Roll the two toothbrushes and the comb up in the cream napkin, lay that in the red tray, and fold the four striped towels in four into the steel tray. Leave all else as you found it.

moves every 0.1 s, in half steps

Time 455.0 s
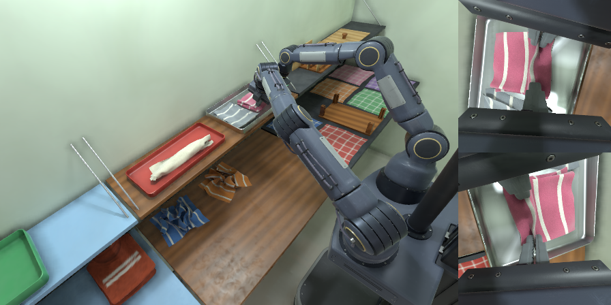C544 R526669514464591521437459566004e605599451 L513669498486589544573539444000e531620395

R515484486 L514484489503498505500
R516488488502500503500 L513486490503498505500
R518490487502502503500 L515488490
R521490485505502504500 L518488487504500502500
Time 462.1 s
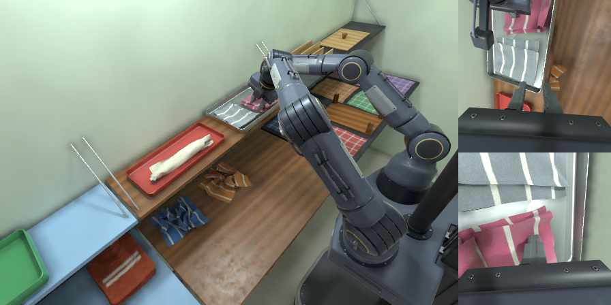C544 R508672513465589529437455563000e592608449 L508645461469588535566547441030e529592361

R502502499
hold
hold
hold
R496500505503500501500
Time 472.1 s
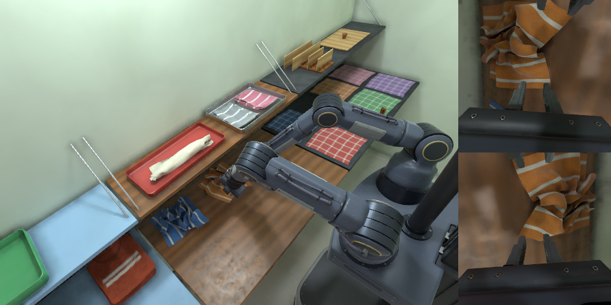C544 R496744454464590523437458565030e566631423 L471743433473590536568544441030e503628367

R478538514501500497500 L483540515497500499500
R477546517 L482548516
R484536512501500497500 L487536513497500499500
R493524507 L495524508
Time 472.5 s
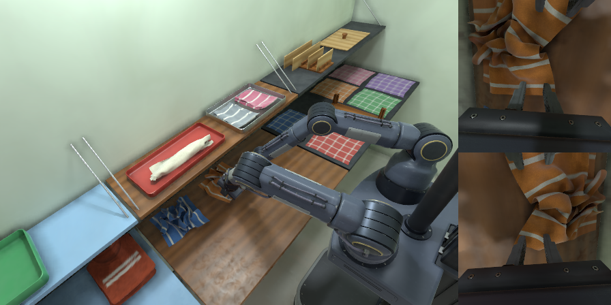C544 R491752457466591523436459565030e563641425 L467752436474590534568542440030e500638368

R498518504 L500516504
R501512502 L501512502
R501508502 L501508502
hold
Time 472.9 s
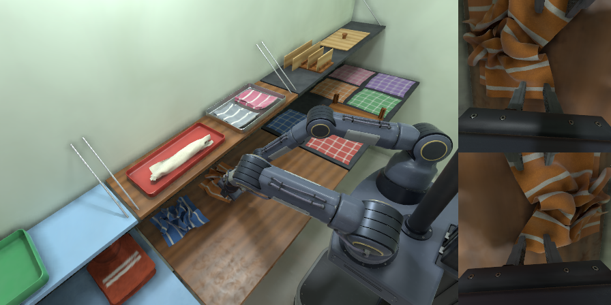C544 R491755457466591524436459565030e563645426 L467755437474590534568542440030e500641369

L502500499
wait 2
R518502503499496498500 L507500493497504499500
R533502508495492496500 L516500488496506498500
R542502511495490496500 L520500483495508496500
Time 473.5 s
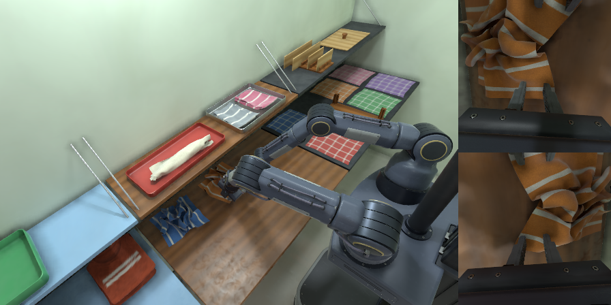C544 R493755458467592522434461564030e564643428 L468755436475591533567541438030e499641368

R542502511495490496500 L521500485495508496500
R545502512497490495500 L520502483495508496500
R545502512496490493500 L522502482495506496500
R549502514496490493500 L523500481495504496500e490504480
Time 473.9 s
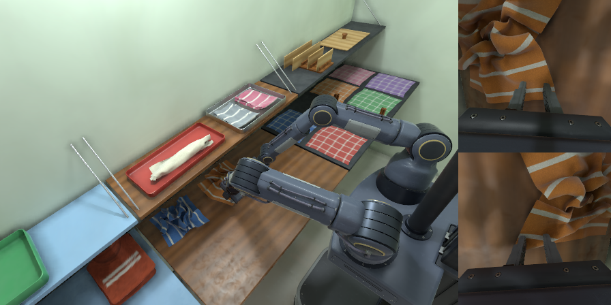C544 R502755460468593517428465560030e567639436 L472755432480593531565537433030e498641365

R551502513495492496500 L524502482494504494500e491506482
R552502512497494495500 L523502483494504494500
R553502514497494495500 L524500482495504496500
R553502514497494495500 L527502483495504496500
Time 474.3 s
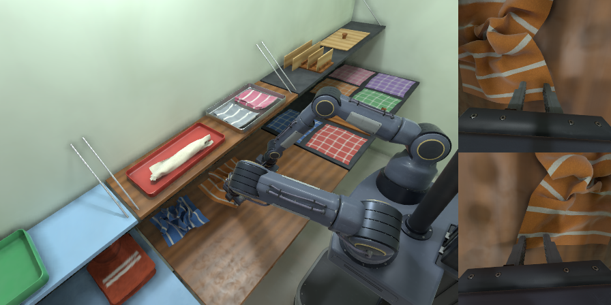C544 R512755463471595513424469557030e572635442 L476756429484595528564532430030e497640363

R556502514497494495500 L528502485495504496500
R556502514497494495500 L530502484495502496500
R556502514497494495500 L530502484495502496500
R555502513497494495500 L530502484494504494500
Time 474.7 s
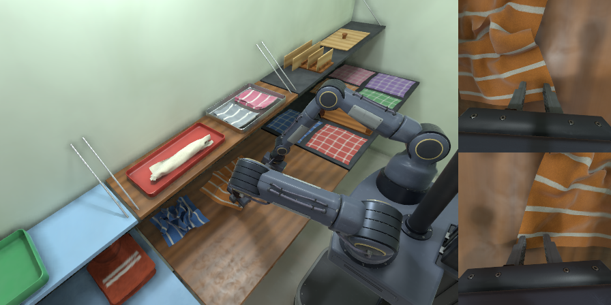C544 R522756466474596509421473555030e577632449 L481756425487596525563528428030e497638363

R555502513497494495500 L528502485494504494500
R553502514496496493500 L530502484495502496500
R551502510496498493500 L531502485495500496500
R551502510496498493500 L533502484494500494500
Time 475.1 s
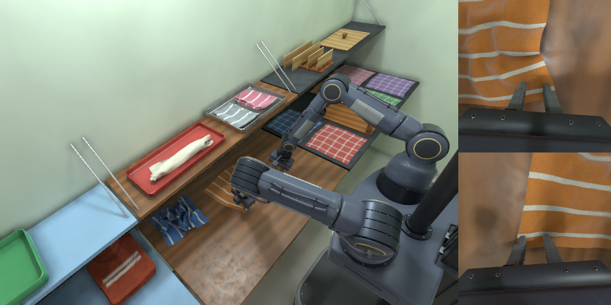C544 R533756468478597506418478553030e582630455 L487756422490597521563523426030e498637362

R551502510499498494500e517492515 L532502483492500495500
R550502509499500494500e513496513 L533502484493500497500
R550502509497500492500e512496511 L533502484493500497500
R550504509497500492500e518496517 L534502486495500496500
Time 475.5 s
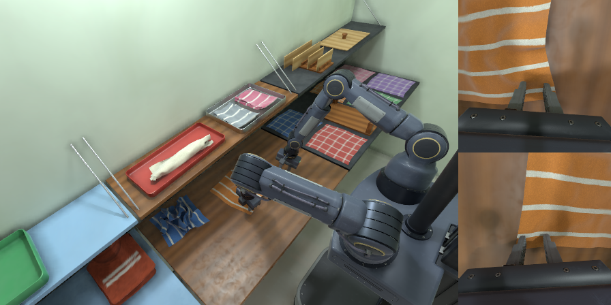C544 R543756470482598504417482553030e585628458 L493756419493598517563517425030e499635364

R546502506497500492500e518498517 L532502487495500496500
R531502504e512500511 L521502492496500498500
R513502501e503502505
Re499504503
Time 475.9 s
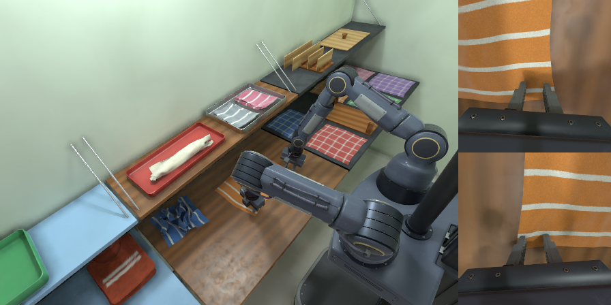C544 R549757471485599503416486553030e588627460 L497757417495599514564514424030e499634365

hold
hold
R503494501502510492500 L502494496493492500500
R504488500502518485500 L502488492486486500500
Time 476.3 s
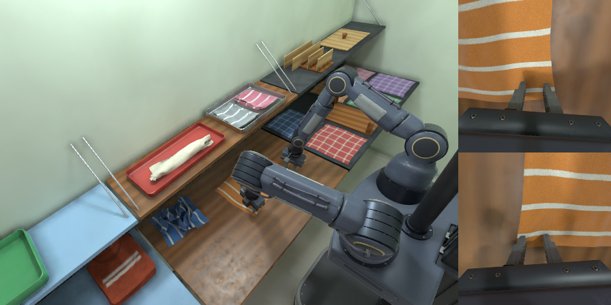C544 R549756471488599504417488555030e587627459 L497757417495599512565512425030e500634365

R505490497500520486500 L502490492485484498500
R507496496495518489500 L503496486489484493500
R508502495492518491500 L506502487490484492500
R507502493492516491500 L506504487493486493500
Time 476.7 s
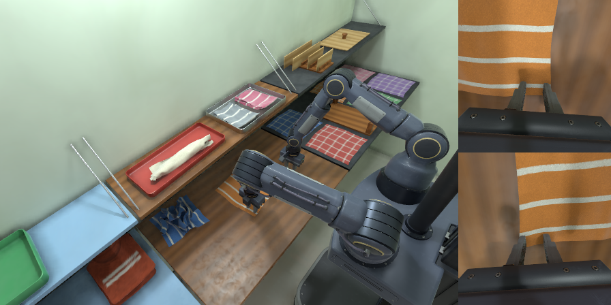C544 R550755470497600502425497566030e585627456 L498756415498600502573503432030e500634366

R507506493496512493500 L506504491495490496500
R505506497499508498500 L502504496
R503508498500506500500 L502506499500498500500
R503508501 L502508499500498500500
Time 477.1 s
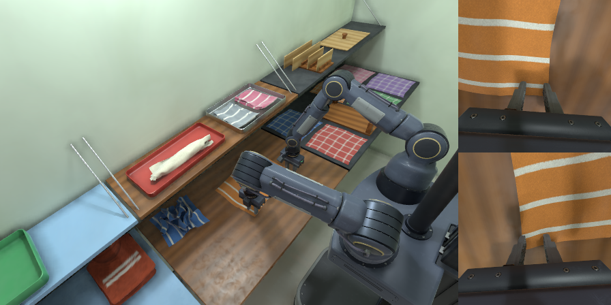C544 R551757469500600500429500571030e584628456 L498757414500600500576500436030e500636366

R502506499500502500500 L502506499
hold
hold
R502502499500500500493 L502500499500500500493
hold
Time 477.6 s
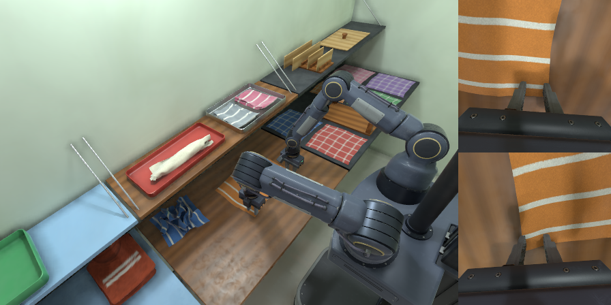C544 R551758470500600500430500571030e584629456 L498758414500600500577500436030e500636367

hold
L502500499500500500493
R502502499500500500493 L502500499500500500493
L502500499500500500493
